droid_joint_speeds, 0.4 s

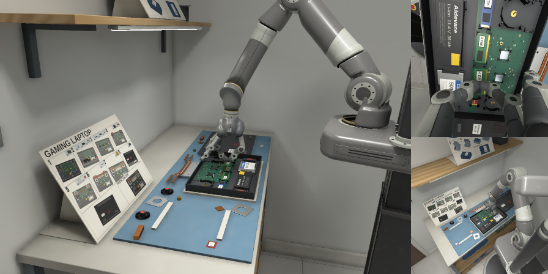R joints 10 37 10 118 -21 29 -16, 533 -13 81, 2 0 -100, 95 32 2, 0, tips 0 -12 175, 30 103 174, 0 9 177, -30 94 177. Torso joints 872. Base. Camera 40 1160 593, 43 -84 -32, -89 -46 2

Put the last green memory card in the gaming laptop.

[-0.03, 0.07, -0.07, -0.01, 0.04, -0.09, 0.13, 1.00, 0.000, 0.000, 0.000, 0.000, 0.000, 0.000, 0.000, 0.000, 0.000, 0.000, 0.000, 0.000, 0.000, 0.000, 0.000, 0.000]
